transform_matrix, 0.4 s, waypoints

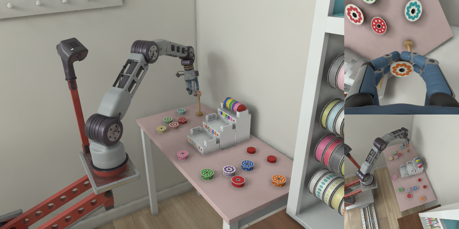R 936 309 171, 11 -11 -99, 68 74 -1, 0, tips 19 -11 141, 18 5 139, -18 33 146, -18 -33 146. Base. Camera 84 -1174 856, 38 81 -44, 89 -45 -6
matrix: -0.728 0.677 0.108 0.936 0.668 0.736 -0.110 0.309 -0.154 -0.008 -0.988 0.171; gripper: 0.000; thumb: 0.019 -0.011 0.141; index: 0.018 0.005 0.139; middle: -0.018 0.033 0.146; ring: -0.018 -0.033 0.146
base: 0.000 0.000 0.000

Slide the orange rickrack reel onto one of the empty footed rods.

matrix: -0.753 0.648 0.115 0.961 0.639 0.762 -0.105 0.327 -0.156 -0.005 -0.988 0.168; thumb: 0.019 -0.010 0.141; middle: -0.018 0.005 0.138; ring: -0.018 -0.005 0.138
